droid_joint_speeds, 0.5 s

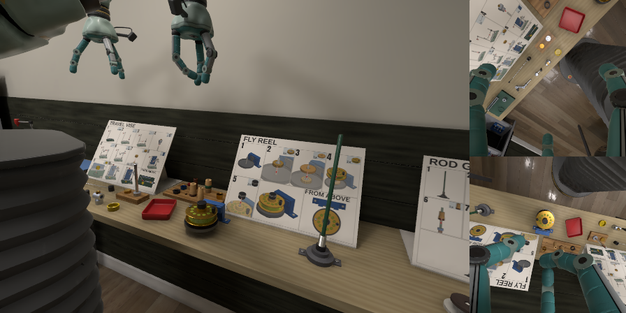R joints 119 27 -84 96 -110 133 115, 439 -110 434, 0 0 -100, 0 100 0, 37, tips 0 -43 147, -3 -2 136, -28 16 147. L joints 130 50 -90 109 -109 142 -80, 373 257 457, 0 0 -100, 0 -100 0, 142, tips 0 82 147, 71 -41 147, -71 -41 147. Torso joints 355. Base. Camera 102 -532 378, 75 62 -24, 65 -76 5

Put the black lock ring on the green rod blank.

[0.00, 0.00, 0.00, 0.00, 0.00, 0.00, 0.00, 0.67, 0.000, 0.000, 0.000, -0.020, -0.011, -0.030, 0.000, 0.000, 0.000, 0.00, 0.00, 0.00, 0.00, 0.00, 0.00, 0.00, 0.00, 0.000, 0.000, 0.000, 0.000, 0.000, 0.000, 0.000, 0.000, 0.000, 0.000, 0.000, 0.000, 0.000]
